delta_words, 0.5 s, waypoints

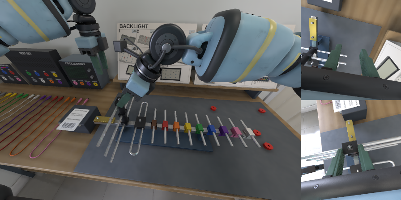R -89 217 246, -60 79 6, 11 0 99, 31. L -201 182 402, 1 100 0, 11 0 99, 40. Base. Camera 429, 0 67 75, 100 0 0

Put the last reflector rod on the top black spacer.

R down 7 cw 1 open 12 L right 0 B500500500
